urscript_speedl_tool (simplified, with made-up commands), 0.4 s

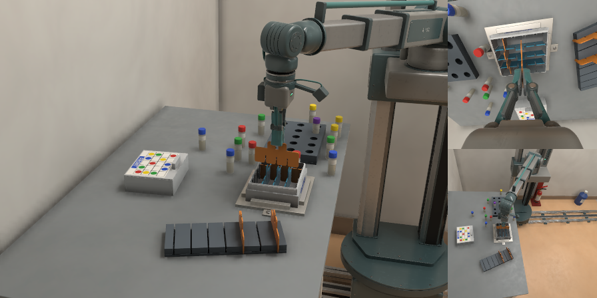R 122 493 1140, 0 100 0, -35 0 -94, 1. Base. Camera 635, 0 41 91, 100 0 0

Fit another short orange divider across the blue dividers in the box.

speedl(in_tool([0.003, -0.014, 0.000, -0.01, -0.01, -0.06]), a=5)
rq_move(255)
set_base([0.000, 0.000, 0.000])
